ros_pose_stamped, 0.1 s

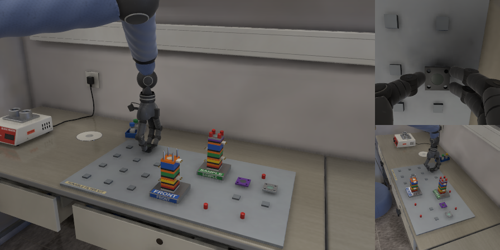R 755 -293 50, 0 0 -100, 92 39 0, 40, tips 0 -32 177, 15 30 178, -15 31 178. Base. Camera 77 -1228 552, 65 68 -34, 73 -68 2
pose: {position: {x: 0.7548, y: -0.2934, z: 0.0504}, orientation: {x: -0.552, y: -0.834, z: -0.002, w: 0.000}}
gripper: {position: 0.0401}
thumb: {thumb_x: 0.0000, thumb_y: -0.0320, thumb_z: 0.1768}
index: {index_x: 0.0152, index_y: 0.0300, index_z: 0.1783}
middle: {middle_x: -0.0152, middle_y: 0.0313, middle_z: 0.1782}
base: {forward: 0.0000, left: 0.0000, turn_left: 0.000}

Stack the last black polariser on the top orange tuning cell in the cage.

pose: {position: {x: 0.7392, y: -0.3271, z: 0.0809}, orientation: {x: -0.552, y: -0.834, z: -0.002, w: 0.001}}
gripper: {position: 0.0255}
thumb: {thumb_x: 0.0000, thumb_y: -0.0264, thumb_z: 0.1755}
index: {index_x: 0.0152, index_y: 0.0250, index_z: 0.1772}
middle: {middle_x: -0.0152, middle_y: 0.0263, middle_z: 0.1772}
base: {forward: 0.0000, left: -0.0001, turn_left: 0.000}
